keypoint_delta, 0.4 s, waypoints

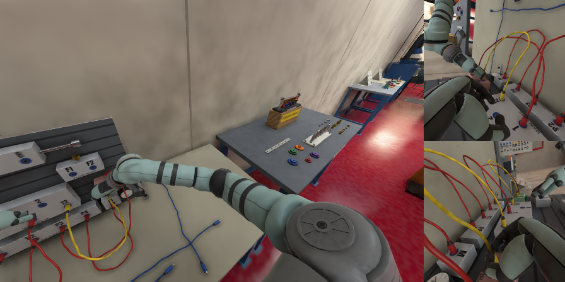R -366 476 320, -37 82 44, -80 -3 -60, 1, tips 15 27 91, 16 45 91, 6 37 61. L -495 408 179, -45 81 37, -79 -17 -59, 13, tips 15 -22 91, 14 -57 92, 6 -37 62. Base. Head -38 31. Camera 638, 3 57 82, 100 -5 0

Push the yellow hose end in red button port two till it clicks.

R497498502495500498503500503t500508496i501493496m500500496 L500500501503501502496500496t500500500i500501500m500500499 B500500500
